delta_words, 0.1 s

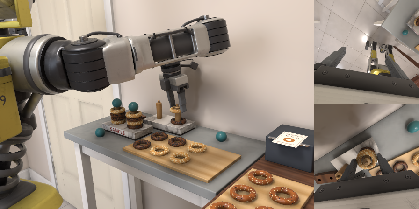R 56 305 1007, 12 99 7, 51 -1 -86, 56. L -496 93 1011, 0 100 0, 92 0 -39, 110. Base. Camera 1233, -2 28 96, 100 6 0

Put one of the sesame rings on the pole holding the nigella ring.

R down 24 tipaway 0 close 3 B500500500
